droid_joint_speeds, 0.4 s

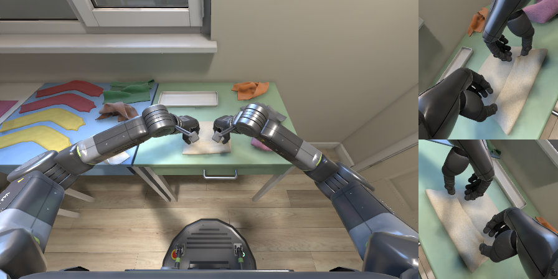R joints 52 28 -53 112 -143 80 -150, 486 -50 794, 0 0 -100, 85 52 0, 22, tips 15 28 124, 21 65 125, 4 65 125, -13 66 122, -28 68 109. L joints 61 37 -65 114 42 -73 39, 483 73 796, 0 0 -100, -87 50 0, 22, tips 15 -28 125, 21 -66 125, 4 -65 125, -13 -66 122, -27 -68 109. Torso joints 215. Base. Head 0 48. Camera 129 0 1290, 58 0 -82, 0 -100 0

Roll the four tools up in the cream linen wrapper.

[0.06, -0.06, 0.09, -0.14, -0.01, 0.05, 0.19, 0.67, 0.000, -0.013, 0.000, 0.000, 0.014, 0.001, 0.000, 0.013, 0.000, 0.000, 0.013, 0.000, -0.002, 0.010, 0.000, 0.04, -0.08, 0.09, -0.18, 0.04, -0.04, 0.12, 0.68, 0.000, 0.008, 0.000, 0.000, -0.010, -0.001, 0.000, -0.008, 0.000, 0.000, -0.009, 0.000, 0.000, -0.008, 0.000, 0.000, 0.000, 0.000, 0.000, 0.00, 0.00]
